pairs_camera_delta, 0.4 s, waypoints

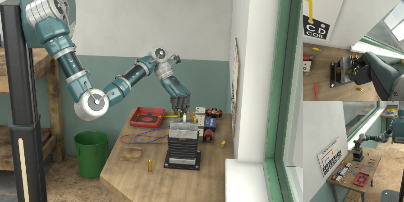R 105 42 1705, -1 93 36, 74 24 -62, 5, tips 14 33 124, 16 60 126, 7 45 62, -10 42 56, -22 42 51. Base. Camera 829, 0 -93 -36

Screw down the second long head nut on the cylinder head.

position x=+1 y=+1 z=-2 rotation rx=+0.0 ry=-51.3 rz=-19.5 grip=+6 thumb thumb_x=+0 thumb_y=-4 thumb_z=-1 index index_x=+0 index_y=+3 index_z=-1 middle middle_x=+0 middle_y=+0 middle_z=+0 ring ring_x=+0 ring_y=+0 ring_z=+0 little little_x=+1 little_y=-1 little_z=+0 | base forward=+0 left=+0 turn_left=+0.0
